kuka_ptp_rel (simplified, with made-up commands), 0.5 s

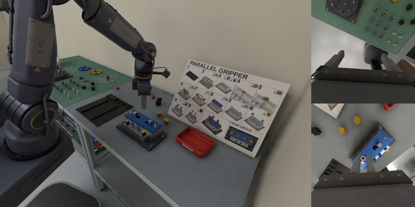R joints 7 11 -27 107 -14 53 38, 351 -429 127, 0 1 -100, -90 -43 -1, 16. L joints -1 12 -3 93 -20 74 3, 434 296 230, 0 0 -100, 0 -100 0, 110. Torso joints 528. Base. Camera -172 -666 494, 80 28 -53, 35 -94 4

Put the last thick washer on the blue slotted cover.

R: PTP_REL {A1 9.96, A2 2.91, A3 -5.27, A4 -1.85, A5 6.55, A6 -4.38, A7 -4.08}
R: GRIP(0.0)
L: PTP_REL {A1 0.02, A2 0.08, A3 -0.01, A4 -0.06, A5 0.01, A6 -0.01, A7 -0.02}
